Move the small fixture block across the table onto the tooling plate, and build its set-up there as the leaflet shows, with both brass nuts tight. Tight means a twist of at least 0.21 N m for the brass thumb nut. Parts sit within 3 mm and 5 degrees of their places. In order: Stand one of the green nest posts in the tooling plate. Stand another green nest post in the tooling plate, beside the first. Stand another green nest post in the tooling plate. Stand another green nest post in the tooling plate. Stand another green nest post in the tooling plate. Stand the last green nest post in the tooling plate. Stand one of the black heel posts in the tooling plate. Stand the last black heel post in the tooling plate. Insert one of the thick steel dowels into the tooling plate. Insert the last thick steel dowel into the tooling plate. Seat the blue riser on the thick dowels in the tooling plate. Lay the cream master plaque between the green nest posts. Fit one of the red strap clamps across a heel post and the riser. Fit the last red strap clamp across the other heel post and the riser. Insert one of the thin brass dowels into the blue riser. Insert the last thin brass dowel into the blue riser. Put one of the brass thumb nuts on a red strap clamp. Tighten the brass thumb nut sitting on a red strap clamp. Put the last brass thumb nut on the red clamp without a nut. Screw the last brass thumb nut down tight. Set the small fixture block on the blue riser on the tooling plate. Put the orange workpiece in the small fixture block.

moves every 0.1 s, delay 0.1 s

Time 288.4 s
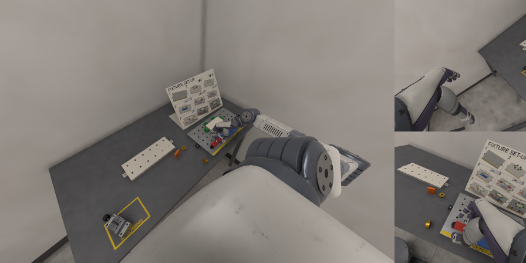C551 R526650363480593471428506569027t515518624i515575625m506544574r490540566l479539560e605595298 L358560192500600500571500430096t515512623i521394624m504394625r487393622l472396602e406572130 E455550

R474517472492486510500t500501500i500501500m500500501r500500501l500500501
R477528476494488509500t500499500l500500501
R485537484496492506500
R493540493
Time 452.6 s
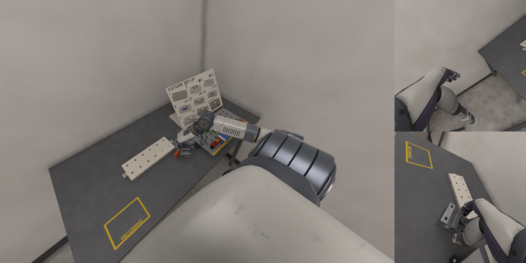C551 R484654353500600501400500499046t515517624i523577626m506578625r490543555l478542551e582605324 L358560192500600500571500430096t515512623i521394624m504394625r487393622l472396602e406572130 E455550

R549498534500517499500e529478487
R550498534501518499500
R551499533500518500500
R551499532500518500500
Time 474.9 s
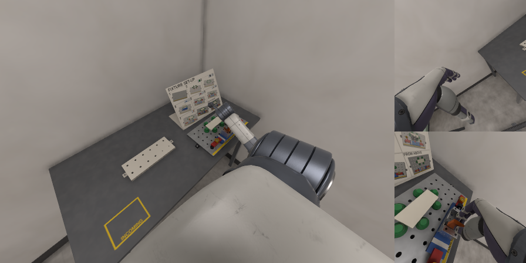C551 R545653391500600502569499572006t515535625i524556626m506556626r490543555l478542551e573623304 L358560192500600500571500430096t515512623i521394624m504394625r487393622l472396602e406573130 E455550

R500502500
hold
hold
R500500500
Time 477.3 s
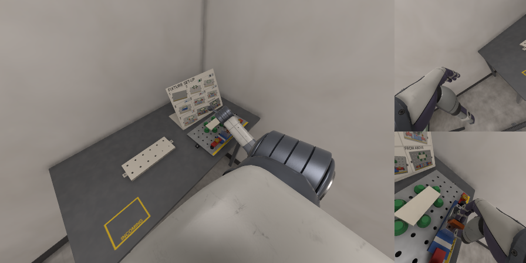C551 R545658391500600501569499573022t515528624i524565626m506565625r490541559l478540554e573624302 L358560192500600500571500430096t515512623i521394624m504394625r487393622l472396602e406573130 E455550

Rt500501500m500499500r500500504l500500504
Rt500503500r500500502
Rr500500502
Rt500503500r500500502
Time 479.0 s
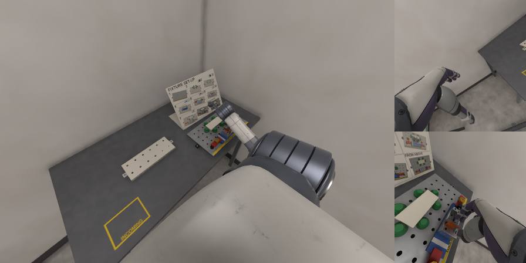C551 R545650391500600502569499572020t515530624i524565626m506564625r490540566l478539559e574623304 L358560192500600500571500430096t515512623i521394624m504394625r487393622l472396602e406572130 E455550

R500457500t500482500i500517500m500518500
R499461500t500481500i500518500m500519500
R500470500e502492514
R500479500e502493511
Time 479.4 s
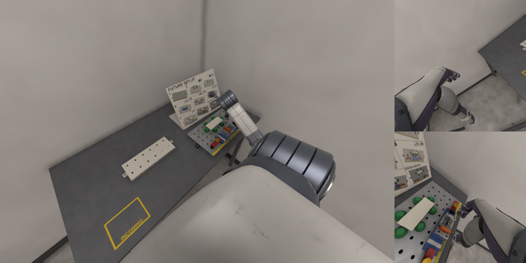C551 R545635391500600502569499572054t515513625i524581626m506582625r490540566l478539559e574620310 L358560192500600500571500430096t515512623i521394624m504394625r487393622l472396602e406572130 E455550

R500489500
hold
R500500500
hold
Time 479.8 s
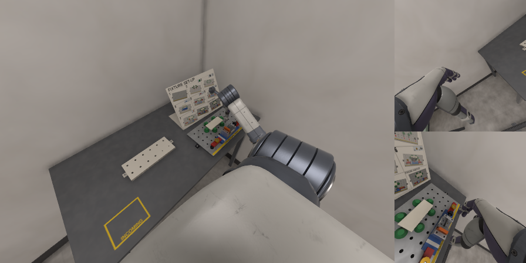C551 R545630391500600502569499572059t515509624i524584626m506584625r490540566l478539559e575618313 L358560192500600500571500430096t515512623i521394624m504394625r487393622l472396602e406572130 E455550

hold
hold
hold
hold
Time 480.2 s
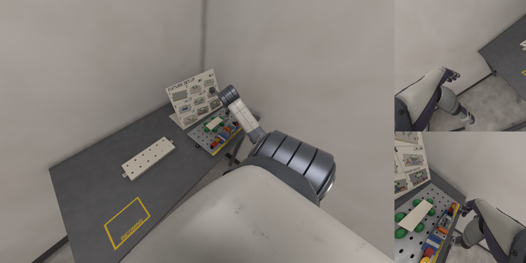C551 R545631391500600502569499573059t515509624i524584626m506584625r490540566l478539559e575618313 L358560192500600500571500430096t515512623i521394624m504394625r487393622l472396602e406572130 E455550

hold
hold
hold
hold
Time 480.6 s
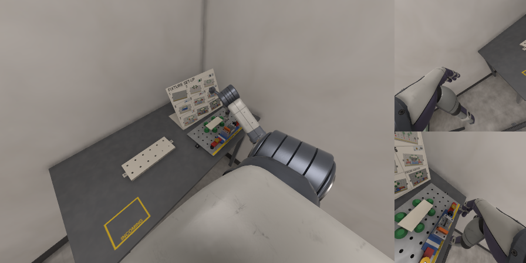C551 R545631391500600501569499573059t515509624i524584626m506584625r490540566l478539559e575618313 L358560192500600500571500430096t515512623i521394624m504394625r487393622l472396602e406572130 E455550

done
